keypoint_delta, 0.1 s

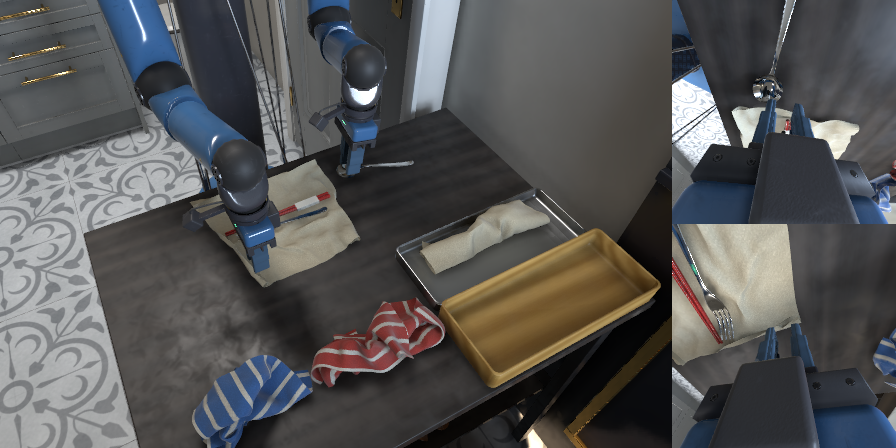R -143 733 552, 0 100 0, 46 0 -89, 21. L 25 731 796, -10 99 -4, 36 0 -93, 23. Base. Camera 790, 0 76 65, 100 1 0

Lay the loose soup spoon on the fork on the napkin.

R500500500500500500500500500 L514503512512500503514501504 B500500500
